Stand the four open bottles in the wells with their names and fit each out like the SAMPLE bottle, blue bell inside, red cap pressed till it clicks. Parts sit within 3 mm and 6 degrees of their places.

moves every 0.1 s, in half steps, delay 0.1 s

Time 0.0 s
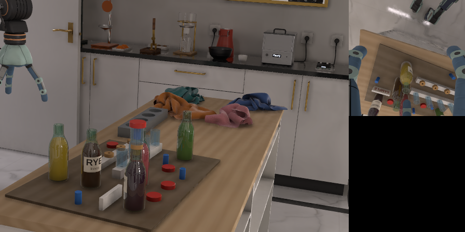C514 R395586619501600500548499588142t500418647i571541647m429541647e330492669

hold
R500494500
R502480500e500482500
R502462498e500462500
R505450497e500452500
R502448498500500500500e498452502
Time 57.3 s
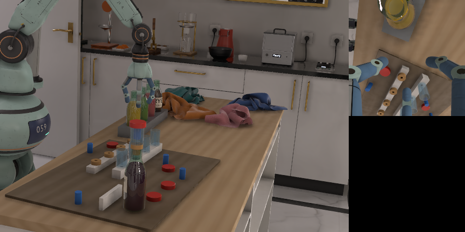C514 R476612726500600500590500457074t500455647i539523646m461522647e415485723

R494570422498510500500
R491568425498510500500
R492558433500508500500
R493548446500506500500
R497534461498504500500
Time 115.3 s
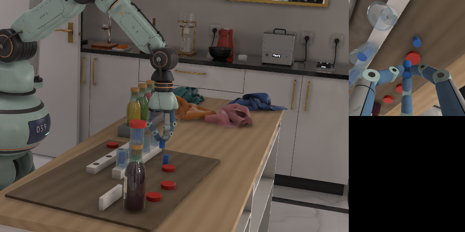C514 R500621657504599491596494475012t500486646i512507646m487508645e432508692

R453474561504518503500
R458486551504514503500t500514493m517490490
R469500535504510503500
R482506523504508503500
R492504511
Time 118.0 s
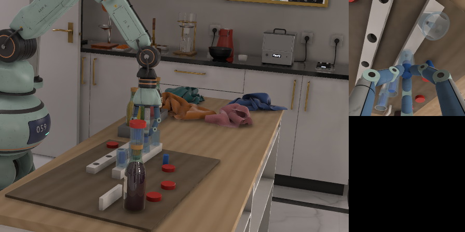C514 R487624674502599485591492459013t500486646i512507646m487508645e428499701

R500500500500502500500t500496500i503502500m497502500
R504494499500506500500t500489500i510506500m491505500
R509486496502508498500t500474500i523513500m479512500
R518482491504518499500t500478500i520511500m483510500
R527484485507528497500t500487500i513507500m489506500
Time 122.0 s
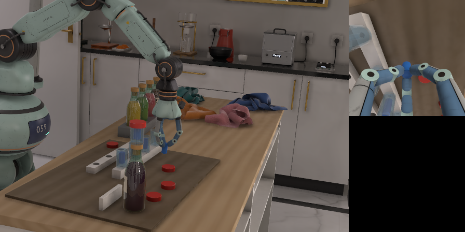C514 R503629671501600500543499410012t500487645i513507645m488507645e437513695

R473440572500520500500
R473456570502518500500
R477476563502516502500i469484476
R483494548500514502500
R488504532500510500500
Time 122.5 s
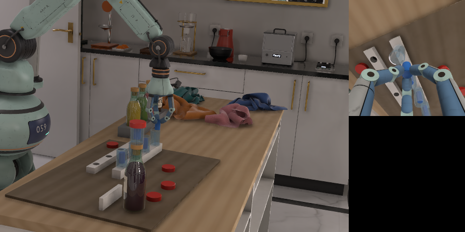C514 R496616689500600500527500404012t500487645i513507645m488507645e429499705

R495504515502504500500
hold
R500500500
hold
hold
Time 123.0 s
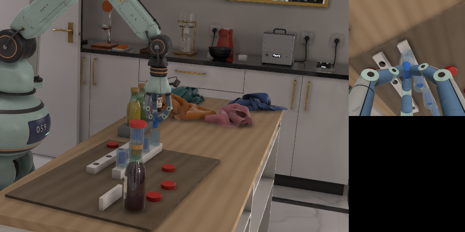C514 R494616694500600500522500403012t500487645i512507645m488507645e428498707

R500500500499500496500
R500502500497500493500
R500506502497500495500
R500510502498500498500
R500510500
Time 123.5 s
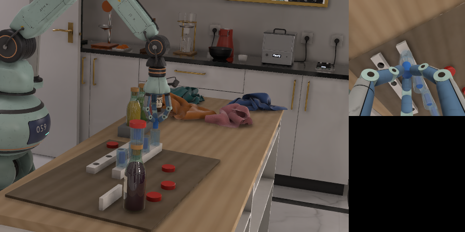C514 R494617694503600498522498403012t500487645i512507645m488507645e428497708

R500510500
R500514500m531483474
R500516500
R500514500
R500512500
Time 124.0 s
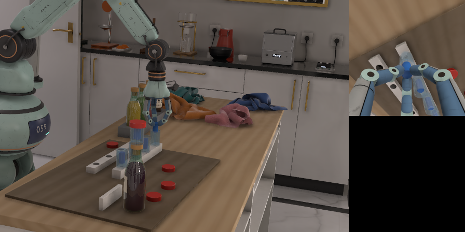C514 R494621694504600498522497403011t500487645i512507645m488507645e429498708

R500514500
R500514500
R500512500
R500508500
hold
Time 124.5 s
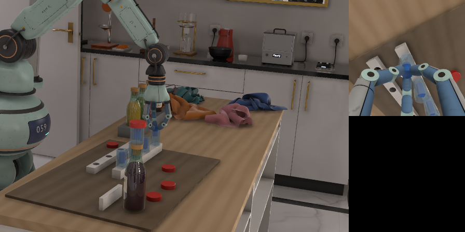C514 R494624694504600498522497403011t500487645i512507645m488507645e431500707

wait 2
Rt500512494i483491490m517490489
R500500500500498500500t500501500i499500500m501500500
Rt500498500i502501500m498501500
R500498500500502500500t500496500i503502500m497502500
R501494496t500488500i509505500m490505500
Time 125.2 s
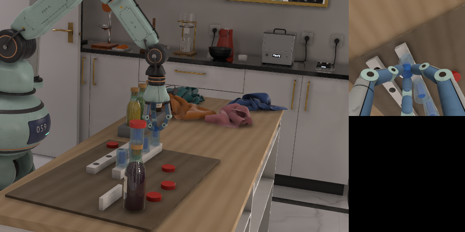C514 R494624694504600498523497403016t500485645i515508646m486509646e431500707

R502486490t500473500i522513500m477513500
R505482474t500468501i528516501m472516501
R508484455498502498500t500476501i522513501
R512490433498504498500
R513498417498504498500
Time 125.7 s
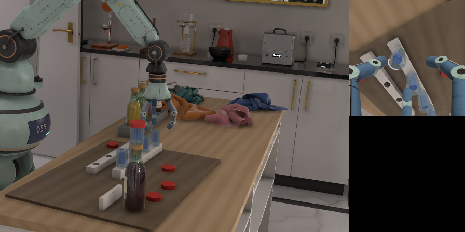C514 R496621687505600498521497402079t500451646i541524647m459524646e430500705

R517506405498504498500
R517514404499504496500
R515522403499504496500
R515528403499504496500
R517530404498504498500
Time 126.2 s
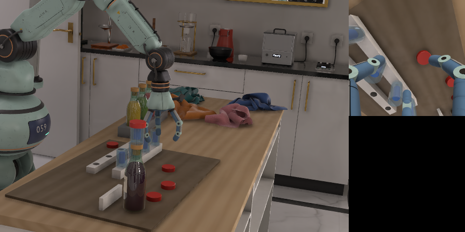C514 R500624661507600497517496402084t500450647i543525647m456525646e432507693

R518532402498506498500
R517532405497506495500
R515530405497504495500
R517530405499504496500
R516530409499504496500
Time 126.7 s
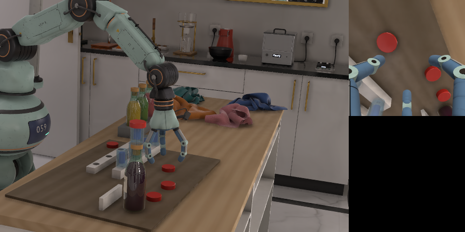C514 R505633634509599496513495401084t500450647i543525647m456525646e436523678

R514528421497504495500
R510522433
R509516451498502498500
R506510468
R504504487
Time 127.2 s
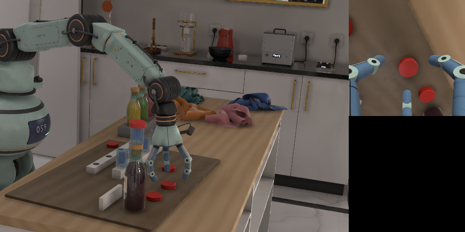C514 R508639616511599495510494401084t500450647i543525647m456525646e437541668

hold
R500500500
hold
R500502500t500506500i495497500m505497500
R498512500t500512500i490494500m511494500
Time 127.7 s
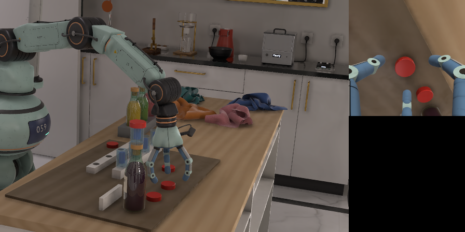C514 R508639615512599495510494401084t500450647i543525647m456525646e437544667

R498524500500502500500t500512500i490494500
R498526500t500512500i490494500m510494500
R500520502t500512500i490494500m510494500
R500514502t500512500i489494500m510494500
R500506500t500507500i490494500m510494500
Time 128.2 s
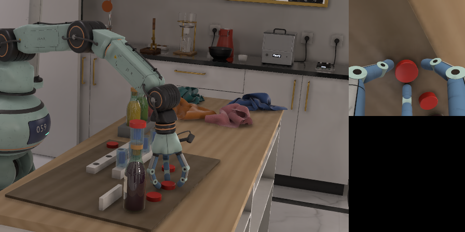C514 R508644615512599495509494401050t500468647i529517647m471517646e437546667

Rt500505500i495497500m504497500
Rt500501500i499499500m500499500
Rt500513495i485491493m515492493
Rt500524488i471483482m529484483
Rt500530484i464479475m536480476
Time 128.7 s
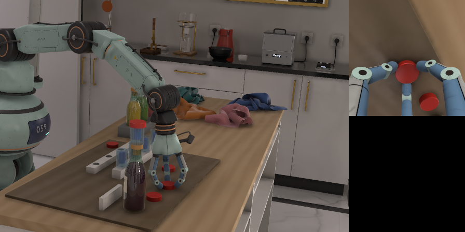C514 R508645615512599495509494401037t500474646i524513647m476513646e437547667

Ri465480476
Rt500529484i468483478m535478475
R498498500t500525487i471486482m531479479
R496488501t500527485i470486480m532477476
R487474506502500498500t500512495i489494495m516490490
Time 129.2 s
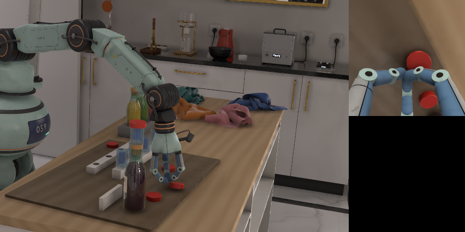C514 R507643615512599494509493401000t500491639i504501635m494504638e437546667

R474456512505500497500t500485507i517511511m486509509
R454448520507498495500t500485507m486510509
R463466516
R484488507
hold
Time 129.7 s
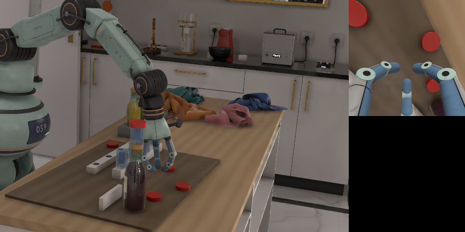C514 R499634618515599498510496401028t500477646i519511646m481511646e432529668

R502502500502500500500
R500500500
hold
R501500506t500492500i507504500m493504500
R504504521500500502500t500480500i517510500m483510500
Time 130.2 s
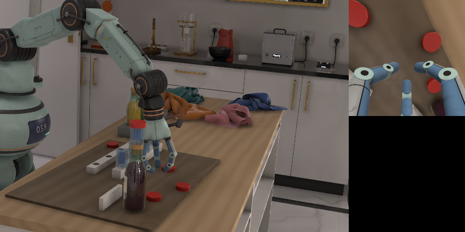C514 R500634618515599499510497400031t500476647i520512646m480512646e432530668

R509506538501500506500t500475500i522513500m478513500
R516508560501500508500
R519510575500500510500
R521510585502500513500
R521510587502500513500i502501500m498501500
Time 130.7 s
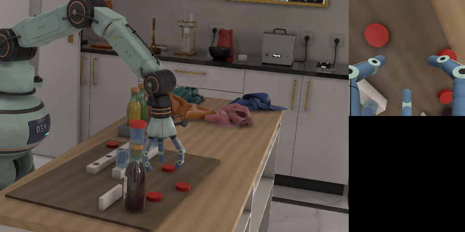C514 R503636633508600499510498401082t500450647i542525646m458524646e435528674

R520510579500500510500
R515510564501500508500
R510508545
R508506526502500502500
R502502511502500502500
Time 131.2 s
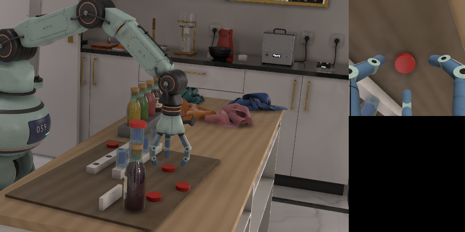C514 R507639650501600500510500400084t500450647i543525646m457525647e441528683

R500502502
hold
R500500500
R500504500t500508500i493496500m507496500
R500516500t500512500i490494500m510494500
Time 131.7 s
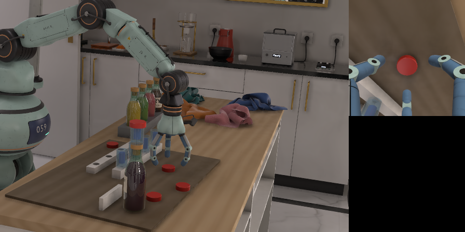C514 R507639651500600500510500400084t500450647i543525646m457525647e442529684

R502524500t500512500i490494500m510494500
R502526500t500512500i490494500m510494500
R500520500t500512500i490494500m510494500
R500512502t500512500i490494500m510494500
Rt500506500i490494500m510495500
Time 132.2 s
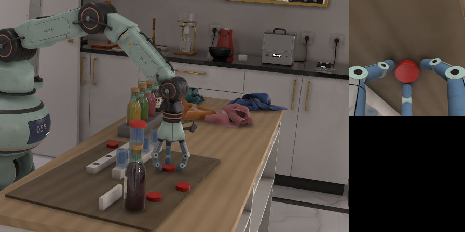C514 R507645651500600500510500400049t500469647i529517647m471517647e443533683

R500502500t500505500i496497500m505498500
Rt500503499i498499499m502499499
Rt500515494i483491492m517490492
Rt500525488i470484482m529483482
R500500500t500527486i467481479m533481479
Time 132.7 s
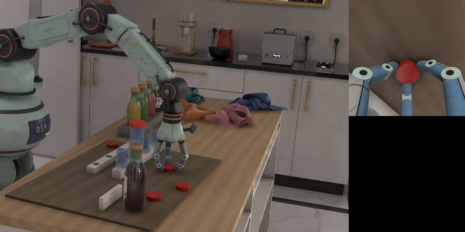C514 R507645651500600500510500400037t500475646i524513646m476514646e443533683

Rt500525487i468482480
R500496500m532482480
R498490500
R494478497i468482480
R483462491503500496500
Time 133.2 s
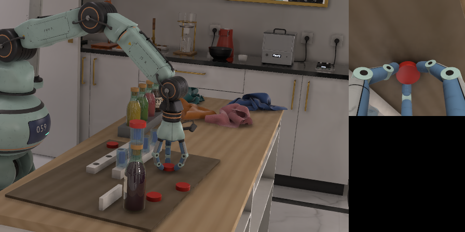C514 R507644651500600500510500400035t500477646i523513646m476513646e443532683

R468450484505500495500
R448440474505500493500
R433436468508500489500
R424432462510500488500m533482479
R420438461510500490500
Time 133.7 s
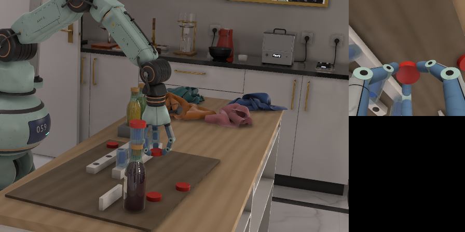C514 R495628645508600505510504401035t500477646i523513646m476513646e433516681

R418454461510500490500
R420474461510500488500
R425490462510500490500
R435500466508500491500
R452510475505500493500
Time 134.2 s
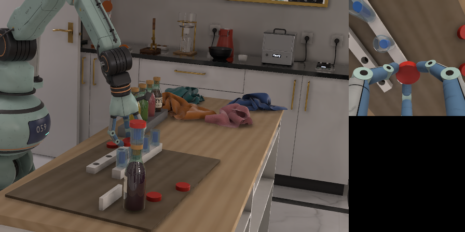C514 R474620635519597513511511401035t500477646i523513646m477513646e416503675

R470512486505500497500
hold
R498502498500500500500
hold
hold
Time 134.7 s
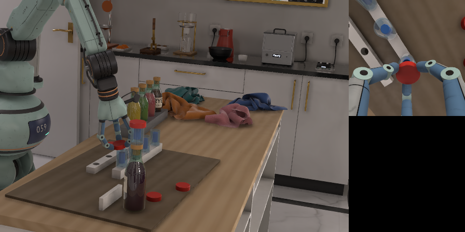C514 R468621632522596516511513402035t500477646i523513646m477513646e413502671

R501508504
R503514507i467482479m534483479
R505512505
R507506505
R509504506
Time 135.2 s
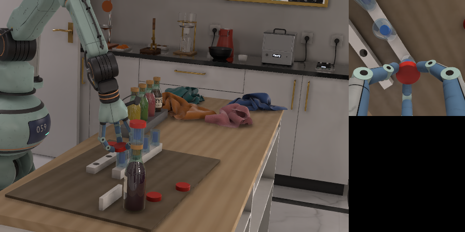C514 R469624633521596516511513402035t500477645i523513646m477514646e414503671

R509502508500500502500
R509502508492500513500
R509504506482500523500
R509506504479500529500
R506506503479500529500
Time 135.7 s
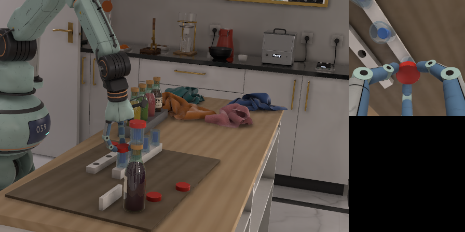C514 R471625635510599507510506401035t500477645i523513646m477514646e417504674

R502504500484500520500
R498504498
R496502497
hold
hold
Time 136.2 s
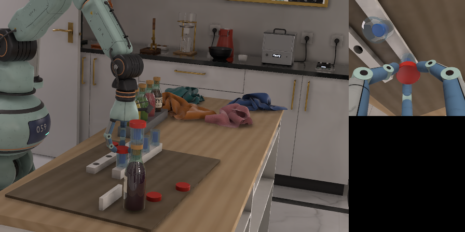C514 R471626634499600499510499400035t500477645i523513646m477514646e422506677

hold
R500506500i466483479m534482478
R500510500
R500512500
R500514500
R500518500
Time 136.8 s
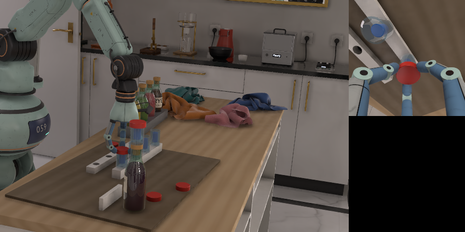C514 R471627634499600499510499400035t500477645i523514646m477514646e422506677

R500520500t500524487i465482477m535482477
Rt500526485i466480477m534480477
Rt500527486m535480477
Rt500528485i464479475m536479475
Rt500529484i463479474m537479474
hold
R498510500
R498500500
R498480500
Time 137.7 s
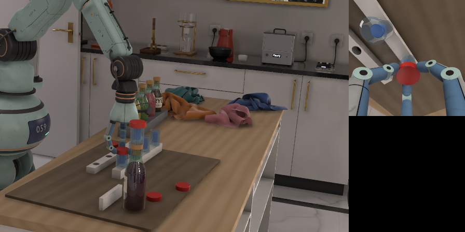C514 R471627634499600499510499400035t500477645i523513645m477513646e422506677

R500456502
R498442512500498500500
R495442526500496500500
R492450547502492500500
R492458570502488500500
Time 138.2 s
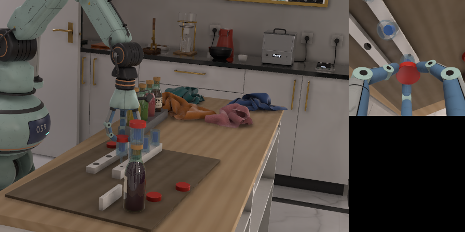C514 R470616637499600499511499401035t500477645i523513645m476513646e418499681

R492466590500486500500
R494470603500484502500
R495472605500484502500
R498474601502484500500
R504472604502482500500
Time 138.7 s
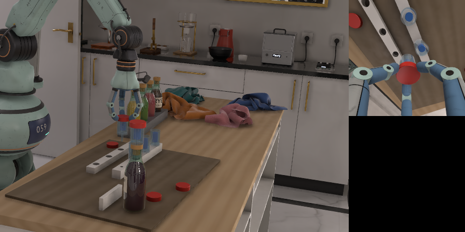C514 R469607661499600498524499403035t500477645i523514645m476513646e412488696

R506472605502482500500
R508474605502482500500
R510474603502484500500
R512474604502484500500
R514474604502482500500
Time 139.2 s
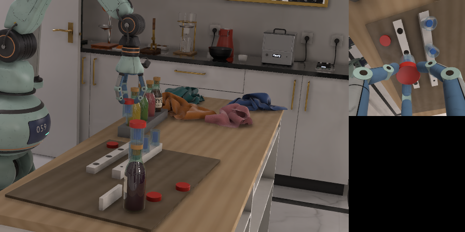C514 R470599690499600498540499408035t500477645i523514645m476513646e406481710

R514474602502482500500
R516474602502484500500
R516474602502484500500
R518474605502482500500
R518474603502484500500
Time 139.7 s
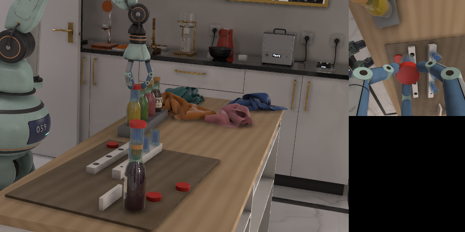C514 R474592718499600498554499416035t500477645i523514645m476513646e403479720

R516474602502484500500
R516474602502482500500
R519474601502484500500
R518474603502484500500
R516474604500482500500
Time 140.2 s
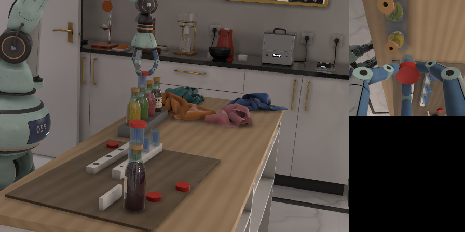C514 R479584747499600498567499426035t500477645i523514645m476513646e405480729

R516476604500482500500
R518480605502484500500
R518488603502484500500
R518494605502482498500
R517496609502482498500
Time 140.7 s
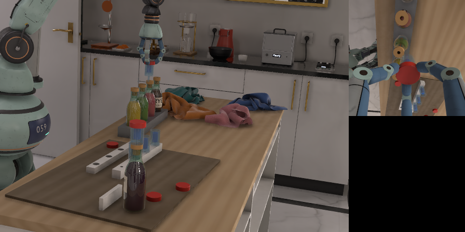C514 R483579775499600498578499438035t500477645i523514645m476513646e411485740

R516498604502482500500
R516498606500482500500
R514498602500484500500
R512500590502486500500i464478474
R511502573502488498500
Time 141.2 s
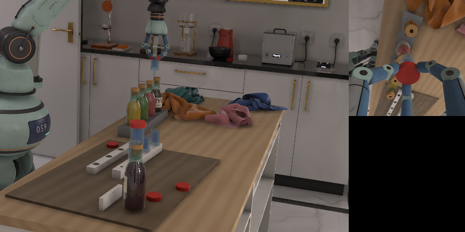C514 R487578805500600498588499452035t500477645i523514645m476513646e419496756

R507504552502492498500
R504506533500494500500
R503506515
R501502504
hold
